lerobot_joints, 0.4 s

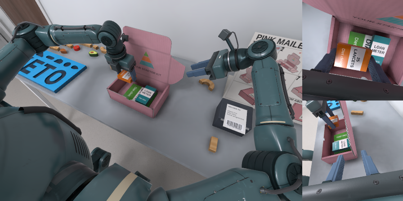R joints 77 48 -60 71 125 -85 -63, 549 -205 953, 1 81 -59, 100 -3 -3, 40. L joints 93 25 -85 100 85 -93 72, 472 60 880, 17 -1 -98, -3 -100 0, 71. Torso joints 258. Base. Camera 114 -257 1303, 53 29 -80, 46 -89 -1
{"right_j1.pos": 77.3, "right_j2.pos": 47.9, "right_j3.pos": -59.5, "right_j4.pos": 71.3, "right_j5.pos": 124.5, "right_j6.pos": -85.0, "right_j7.pos": -62.7, "right_grip.pos": 36, "left_j1.pos": 93.4, "left_j2.pos": 25.4, "left_j3.pos": -84.8, "left_j4.pos": 99.6, "left_j5.pos": 84.6, "left_j6.pos": -93.0, "left_j7.pos": 72.3, "left_grip.pos": 64, "t1.pos": 257.9, "forward.pos": 0.0, "left.pos": 0.0, "turn_left.pos": 0.0}

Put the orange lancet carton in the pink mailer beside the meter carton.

{"right_j1.pos": 77.4, "right_j2.pos": 47.9, "right_j3.pos": -59.5, "right_j4.pos": 71.3, "right_j5.pos": 124.6, "right_j6.pos": -85.1, "right_j7.pos": -62.5, "right_grip.pos": 36, "left_j1.pos": 90.2, "left_j2.pos": 24.9, "left_j3.pos": -88.9, "left_j4.pos": 99.1, "left_j5.pos": 81.1, "left_j6.pos": -88.3, "left_j7.pos": 72.1, "left_grip.pos": 61, "t1.pos": 256.2, "forward.pos": 0.0, "left.pos": 0.0, "turn_left.pos": 0.0}
